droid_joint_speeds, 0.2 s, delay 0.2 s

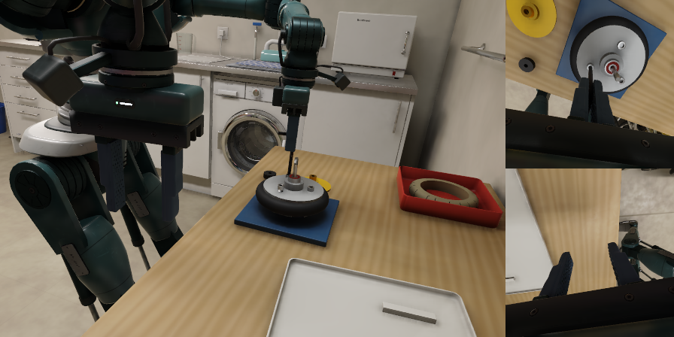R joints 47 97 -53 121 92 -84 115, 316 -431 193, -1 0 -100, -100 0 1, 49. L joints 88 8 -99 86 -91 80 -99, 436 -35 143, -1 -1 -100, 4 -100 1, 5. Torso joints 438. Base. Camera 477 -728 371, -15 91 -38, 98 19 6

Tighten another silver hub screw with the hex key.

[0.00, 0.00, 0.00, 0.00, 0.00, 0.00, 0.00, 0.56, -0.01, 0.02, 0.00, -0.01, 0.02, 0.01, -1.74, 1.00, 0.000, 0.000, 0.000, 0.00]
